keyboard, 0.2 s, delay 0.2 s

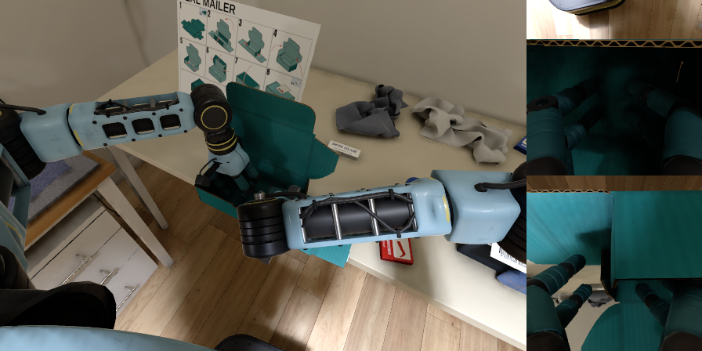R 69 475 286, 31 75 59, -88 -1 47, 53, tips 19 -37 131, 19 33 131, -19 32 131, -19 -34 131. L -59 503 354, 15 98 -9, -86 18 48, 27, tips 19 21 130, 19 -23 131, -19 -23 131, -19 21 130. Base. Head 20 52. Camera 1304, 0 79 62, 100 0 0

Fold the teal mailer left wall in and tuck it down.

R> d17 r5 s24 k4 q2 j6 x4 L> z8 thumb 0 1 0 ring 0 1 0
